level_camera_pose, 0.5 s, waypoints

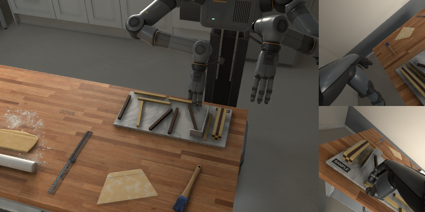R 153 1019 1098, 2 100 5, -28 5 -96, 19, tips 16 29 124, 25 65 124, 6 64 125, -13 40 67. L 336 808 931, 0 100 0, 27 0 96, 96, tips 17 13 122, 29 -106 123, 6 -107 125, -18 -107 121. Base. Camera 1979, -1 69 72, 100 2 0
R538755525502600505472505404019t500500500i500500500m500500500r500500500 L584702483500600500527500596096t500500500i500500500m500500500r500500500 B500500500

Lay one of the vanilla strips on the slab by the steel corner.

R538758524502600505472505404019i500499500
